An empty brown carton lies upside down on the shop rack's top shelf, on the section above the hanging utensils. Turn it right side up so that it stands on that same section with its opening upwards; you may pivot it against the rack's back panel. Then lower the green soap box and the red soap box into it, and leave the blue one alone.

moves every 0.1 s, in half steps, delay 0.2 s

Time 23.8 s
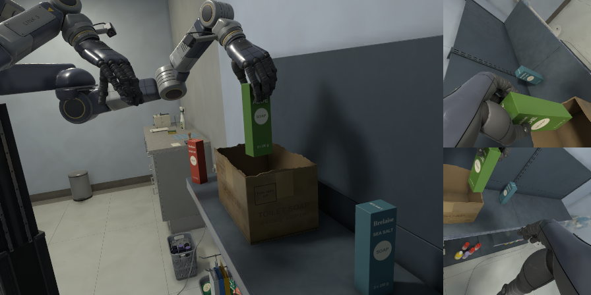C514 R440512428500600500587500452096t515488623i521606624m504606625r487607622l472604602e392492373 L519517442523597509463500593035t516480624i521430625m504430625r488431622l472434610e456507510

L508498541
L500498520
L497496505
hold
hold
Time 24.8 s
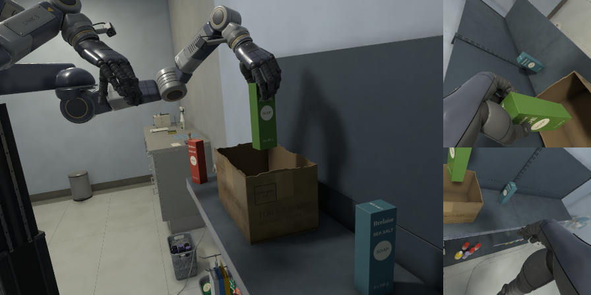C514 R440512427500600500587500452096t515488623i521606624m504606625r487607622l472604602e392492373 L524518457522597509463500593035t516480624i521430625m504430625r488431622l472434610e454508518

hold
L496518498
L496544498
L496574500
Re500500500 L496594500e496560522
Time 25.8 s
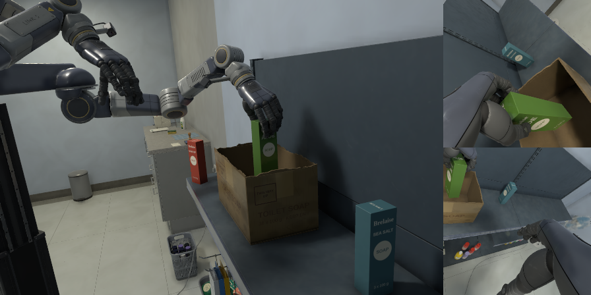C514 R440512428500600500587500452096t515488623i521606624m504606625r487607622l472604602e392492373 L524547457522597509463500593035t516480624i521430625m504430625r488431622l472434610e453527525

L496564498e491534500
L496544500t501484497m501505499r500501500
L496528500
L494518499
L494516499
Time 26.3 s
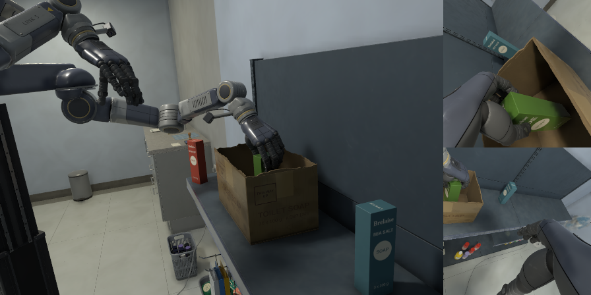C514 R440512427500600500587500451096t515488623i521606624m504606625r487607622l472604602e392492373 L524570457522597509463500593035t516480624i521430625m504430625r488431622l472434610e449540527

hold
L496498498
L496496498
hold
hold
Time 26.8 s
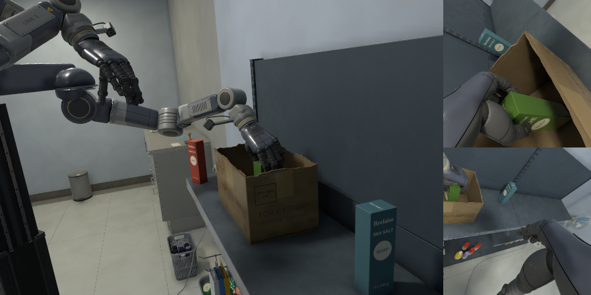C514 R440512428500600500587500452096t515488623i521606624m504606625r487607622l472604602e392492373 L524573457523597509463500593035t516480624i521430625m505430625r488431622l472434610e449542527

hold
hold
L498498499
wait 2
Lt500488498i499508499m500503499
L496496500t500496500i500503500m500501500r500501500
L496494500t500501500i500499500m500499500r500499500l500499500
L496490500t500502500i500498500m500498500r500497500l500497500
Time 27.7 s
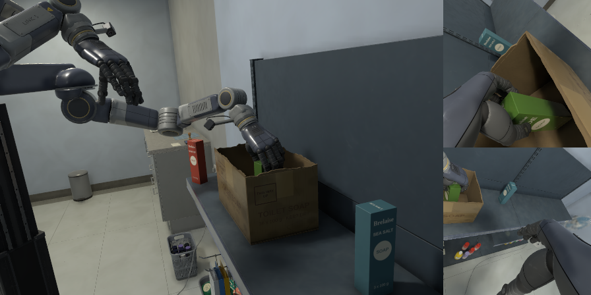C514 R440512427500600500587500452096t515488623i521606624m504606625r487607622l472604602e392492373 L524573457522597509464500593036t516481625i521430626m505430625r488431622l472434610e449542526

L496476498t500503500i500496500m500496500r500496500l500496500
L496458498t500504500i500496500m500495500r500495500l500495500
L493432501500498500500t500510500i500488500m500487500r500487500l499481500
L489414510503494499500t499513500i500484500m500483500r500485500l499478499e511450505
L473422540505476498500r500485500l501483498
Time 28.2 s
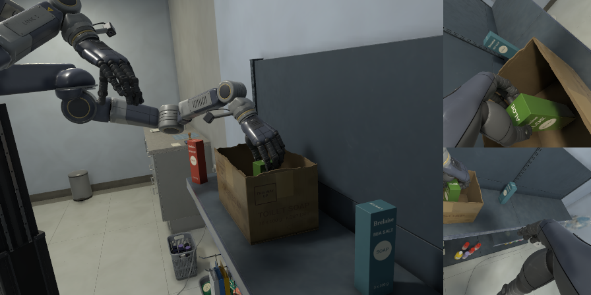C514 R440512428500600500587500452096t515488623i521606624m504606625r487607622l472604602e392492373 L524566457522597509463500593045t516485625i521425626m505425625r488426622l472429610e450539526

L454442571507456499500t499505500
L444460589509446500500l501498499
L441470594510442498500
L441474594510440498500e467478557
L442478592509442500500e469474549
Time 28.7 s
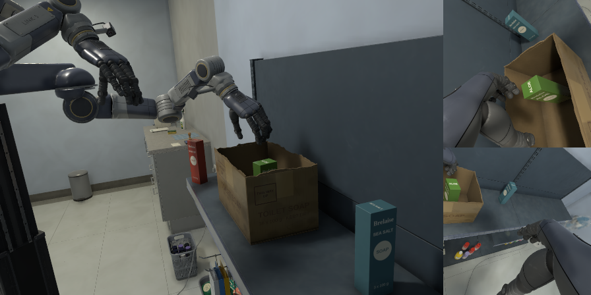C514 R440512428500600500587500452096t515488623i521606624m504606625r487607622l472604602e392492373 L513549477518596524430496571072t515497625i521410626m504410625r488409622l473409609e444530541

L442482592511442501500e473478540
L442486592512440499500e473480536
L443492595512440499500e472484533
L442498597512442499500e466468535
Re500500500 L442504597511442501500e453440545
